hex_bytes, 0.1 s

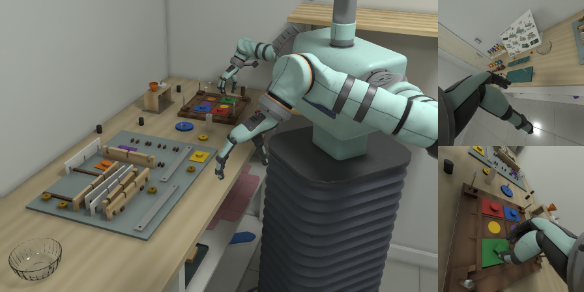R 55 765 1902, 5 100 -1, -87 3 -50, 27, tips 13 19 105, 18 59 105, 4 59 105. L 54 466 776, 0 100 0, 91 0 42, 81, tips 13 10 103, 18 -89 104, 3 -90 105. Base. Camera 828, 1 48 88, 100 -2 0

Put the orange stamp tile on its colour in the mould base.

8258377C080180481D74F8007C080080084D80080084D800800800800800800800000800800800800800800800800800800800800
